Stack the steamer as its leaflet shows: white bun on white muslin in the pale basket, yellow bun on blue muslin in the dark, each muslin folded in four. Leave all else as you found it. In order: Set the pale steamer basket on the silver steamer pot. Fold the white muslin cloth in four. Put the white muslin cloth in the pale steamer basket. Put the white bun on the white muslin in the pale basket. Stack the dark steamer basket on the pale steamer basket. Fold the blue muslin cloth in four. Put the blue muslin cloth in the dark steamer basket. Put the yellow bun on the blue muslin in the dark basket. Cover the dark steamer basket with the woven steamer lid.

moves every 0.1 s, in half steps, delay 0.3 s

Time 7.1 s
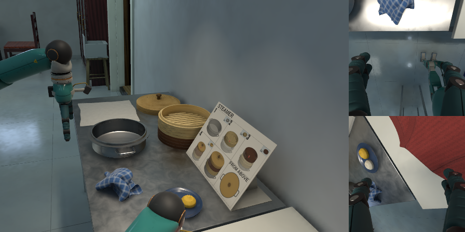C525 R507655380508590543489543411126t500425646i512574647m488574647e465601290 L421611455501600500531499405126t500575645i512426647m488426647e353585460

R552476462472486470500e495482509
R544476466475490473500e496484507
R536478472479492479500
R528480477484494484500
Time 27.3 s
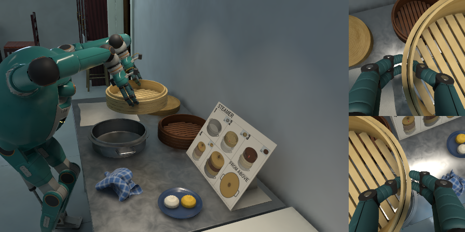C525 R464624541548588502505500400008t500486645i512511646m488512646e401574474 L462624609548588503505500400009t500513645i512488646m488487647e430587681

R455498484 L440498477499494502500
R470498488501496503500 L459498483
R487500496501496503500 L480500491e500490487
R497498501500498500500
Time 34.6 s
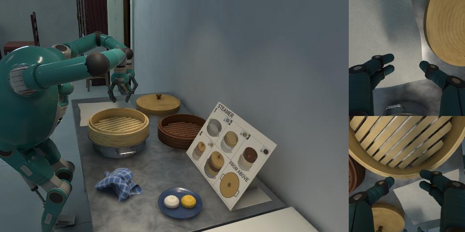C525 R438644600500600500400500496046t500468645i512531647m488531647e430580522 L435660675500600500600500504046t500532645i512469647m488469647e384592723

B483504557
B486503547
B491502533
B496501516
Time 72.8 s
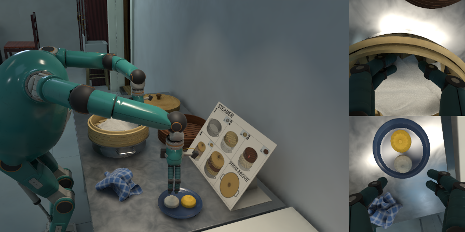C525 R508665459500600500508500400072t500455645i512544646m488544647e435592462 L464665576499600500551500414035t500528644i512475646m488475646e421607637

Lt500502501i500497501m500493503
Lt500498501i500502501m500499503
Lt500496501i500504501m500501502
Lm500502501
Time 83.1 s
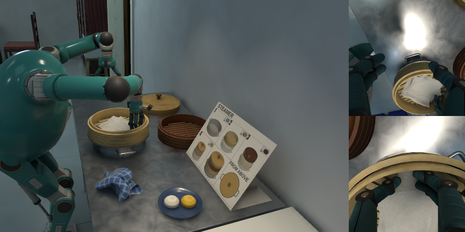C525 R465666562507600497467500406023t500481645i512519646m488523646e455592490 L419631623500600500600500501079t500549645i512452646m488453647e392589691

Rt500504500i500496500m500502501
Rt500504500i500496500
R501506498t500504500i500496500
Rt500504500i500495500
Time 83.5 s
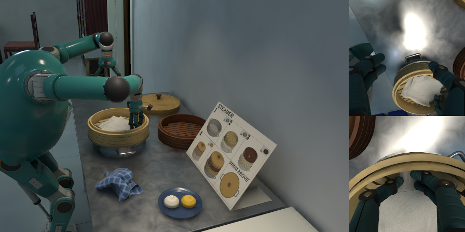C525 R465666562507600498467500406014t500486645i512514646m488520646e455592490 L419631623500600500600500501079t500549645i512452646m488453647e392589691

Rt500504500i500495500
Rt500505500i500495500
Rt500505500i500495500
Rt500505500i500495500
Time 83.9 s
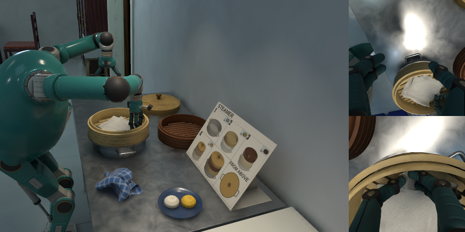C525 R465666562507600498467500406008t500490645i512510646m488521646e455592490 L419631623500600500600500501079t500549645i512452646m488453647e392589691

Rt500506499i500493499
Rt500511494i500490495m500493498
Rt500521488i500482491m500484495
Rt500528482i500476486m500478492
Rm500484494
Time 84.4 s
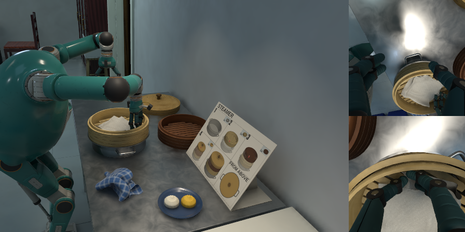C525 R466666562507600498467501406004t500493647i512506648m488522646e455592490 L419631623500600500600500501079t500549645i512452646m488453647e392589691

hold
hold
R496486499501500504500
R492464499501500509500e494478494
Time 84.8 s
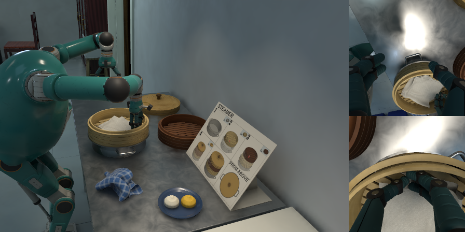C525 R466666562507600498467501406000t500496645i512506647m488510643e455592490 L419631623500600500600500501079t500549645i512452646m488453647e392589691

R484438503503500509500i500475487e490464497
R475420507504500508500e489464494
R468414509503500505500e490466497
R463412509e491466503
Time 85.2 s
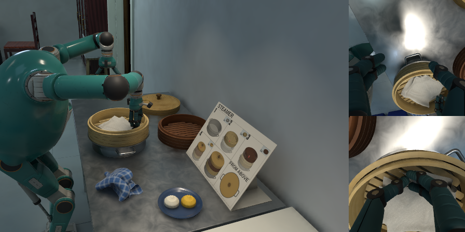C525 R464661562503600499467500406000t500496645i512507647m488509643e455590489 L419631623500600500600500501079t500549645i512452646m488453647e392589691

R463410511e491458510
R463414511499496502500
R462412513499490502500
R463414511499486502500
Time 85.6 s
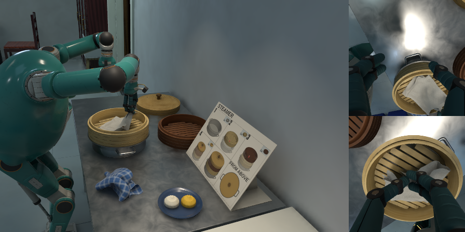C525 R457642564501600501467501406000t500496645i512507647m488509643e452582489 L419631623500600500600500501079t500549645i512452646m488453647e392589691

R462414513500482500500
R462414513500480500500
R463418511499480502500m500495498
R465424510499482502500t500524484i500474487e490464524
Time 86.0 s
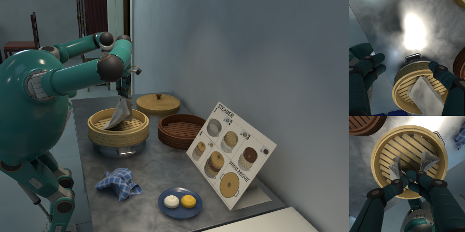C525 R449622566500600500475501403000t500498645i512507647m488506642e450574491 L419631623500600500600500501079t500549645i512452646m488453647e392589691

R474442509500486500500e490468520
R484460505500490500500m500495498
R492480504
R497496501
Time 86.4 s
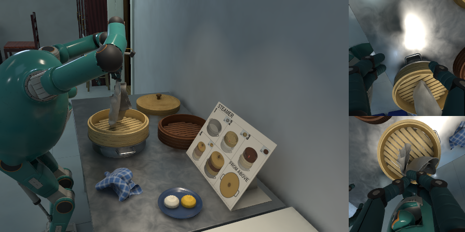C525 R441605569500600500489500401000t500498644i512507648m488505641e449566496 L419631623500600500600500501079t500549645i512452646m488453647e392589691

Rt500524484
hold
hold
Ri500473486
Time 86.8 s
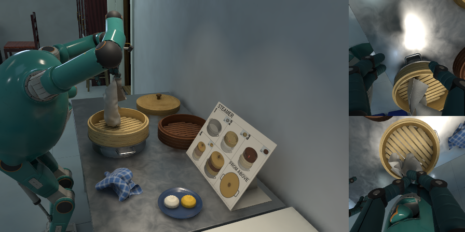C525 R439601569500600500492500400000t500499644i512507648m488505641e448563498 L419631623500600500600500501079t500549645i512452646m488453647e392589691

hold
B500501500
B499503500
B498507500
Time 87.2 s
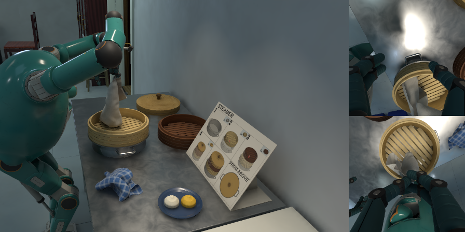C525 R439601569500600500492500400000t500500644i512508648m488505642e448563498 L419631623500600500600500501079t500549645i512452646m488453647e392589691

B497512500
B496516500
B495519500
B494523499
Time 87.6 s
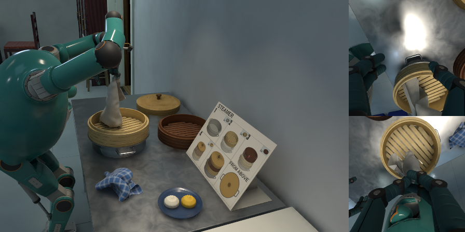C525 R438601571500600500492500400000t500500644i512508648m488505642e447563499 L418631624500600500600500501079t500549645i512452646m488453647e391589692

Rt500523485 B493526499
Rm500494498 B492529500
B491531500
Rm500493497 B491533500
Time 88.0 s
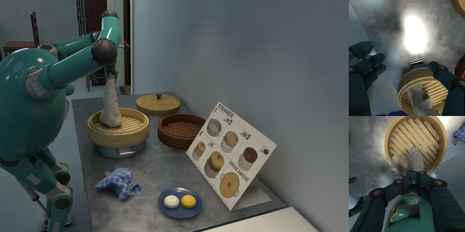C525 R433601578500600500492500400000t500500644i512508648m488505642e442563506 L412631632500600500600500501079t500549645i512452646m488453647e386589699

B491535499
B491537499
B490537500
B490537500
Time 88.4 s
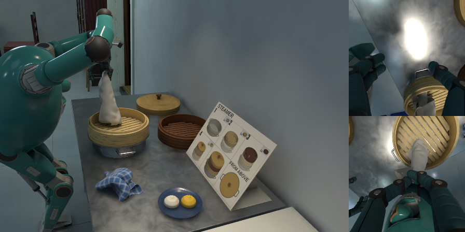C525 R424601590500600500492500400000t500500644i512508648m488506642e434563517 L403631644500600500600500501079t500549645i512452646m488453647e378589711

B490537499
Ri500472485 B490536499
B491535500
B491533500
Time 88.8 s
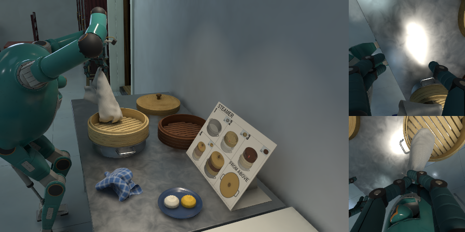C525 R414601604500600500492500400000t500501644i512508648m488506642e424563531 L394631658500600500600500501079t500549645i512452646m488453647e368589725

B492531500
B493529499
B493526499
B494522500
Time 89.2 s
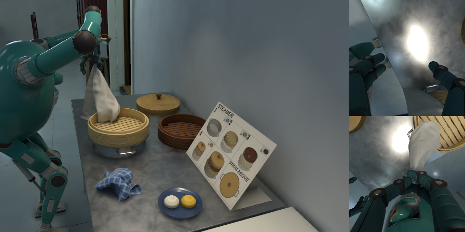C525 R405601617500600500492500400000t500501644i512508648m488506642e414563544 L384631671500600500600500501079t500549645i512452646m488453647e359589738

B495519500
B496515500
B497511500
B498507500
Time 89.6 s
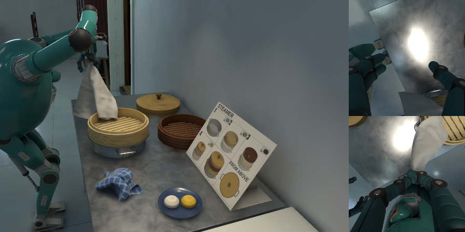C525 R398601626500600500492500400000t500501644i512508648m488506642e407563554 L378631680500600500600500500079t500549645i512452646m488453647e352589748

hold
hold
hold
hold
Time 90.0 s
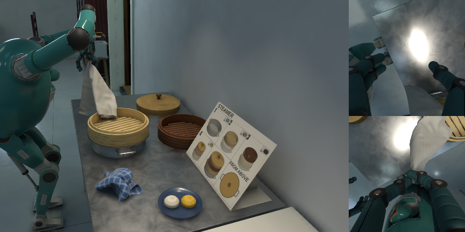C525 R395601630500600500492500400000t500501644i512508648m488506642e404563558 L375631684500600500600500500079t500549645i512452646m488453647e349589752

hold
hold
hold
hold
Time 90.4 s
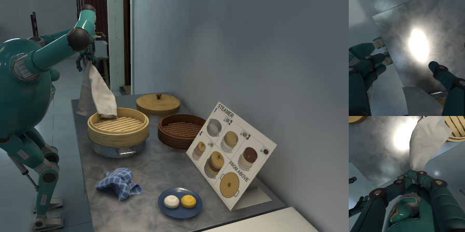C525 R396601630500600500492500400000t500501644i512508648m488506642e404563558 L376631683500600500600500500079t500549645i512452646m488453647e349589752

hold
hold
hold
hold
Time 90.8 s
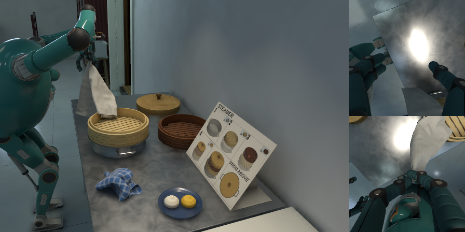C525 R396601630500600500492500400000t500501644i512508648m488506642e404563558 L376631683500600500600500500079t500549645i512452646m488453647e349589752

R502514513 L493500515500498500500
R504530528503502499500 L487500529498496499500
R505546544504504499500 L479502548496492499500
R506558554507506498500 L474502561496490501500
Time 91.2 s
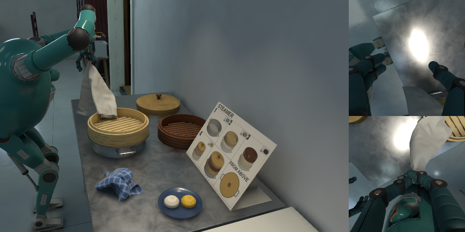C525 R396602630500600500491500400000t500501643i512508648m488506642e404563558 L375631684500600500600500500079t500549645i512452646m488453647e349589752

R507570565507506498500 L469502570496488501500
R507574569509506499500 L466502575496488499500
R509574570509506499500e520526548 L465504577496488499500
R510574568509506499500e517526552 L466502575496488501500
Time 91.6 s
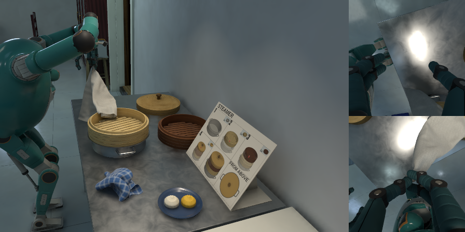C525 R397613641501600504488504401000t500501643i512508648m488506642e408567564 L370631695500600497600500507079t500549645i512452646m488453647e338590760

R507576569509506499500 L468502574496488501500
R508576568509508497500 L469504572496488501500
R508576568509508497500 L469506570496486501500
R508576568511508499500 L471504564496486499500
